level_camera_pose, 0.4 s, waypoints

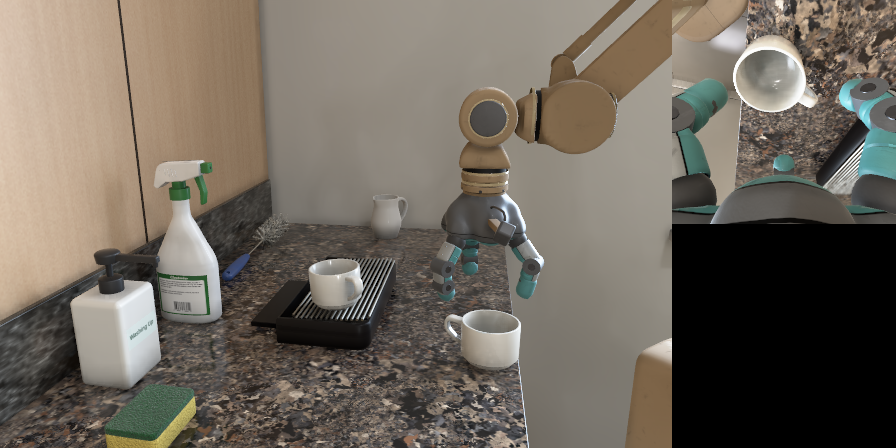R 190 280 722, 0 100 0, -87 0 50, 96, tips 0 -59 120, 51 29 120, -51 29 120. Camera 404, -1 27 96, 100 3 0
R547570431500600500413500550096t500500500i500500500m500500500

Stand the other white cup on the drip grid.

R551575429501600500414500551097m499500500
